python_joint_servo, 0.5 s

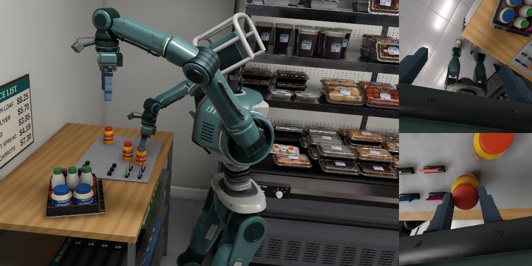R joints 79 108 -101 132 -110 62 -142, 278 -434 96, 19 -3 -98, -17 -99 0, 37. L joints 145 11 -127 55 -35 106 -146, 481 124 520, 0 0 -100, 0 -100 0, 110. Torso joints 473. Base. Camera 573 1338 850, -29 -89 -35, -96 28 7
right.servo_j([1.373, 1.884, -1.765, 2.297, -1.913, 1.089, -2.482])
right.gripper.move(0.037)
left.servo_j([2.524, 0.191, -2.220, 0.963, -0.614, 1.844, -2.553])
left.gripper.move(0.110)
torso.move(0.473)
base.move(0.000, 0.000, 0.000)

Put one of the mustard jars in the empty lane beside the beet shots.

right.servo_j([1.450, 1.849, -1.675, 2.308, -1.822, 1.230, -2.472])
right.gripper.move(0.031)
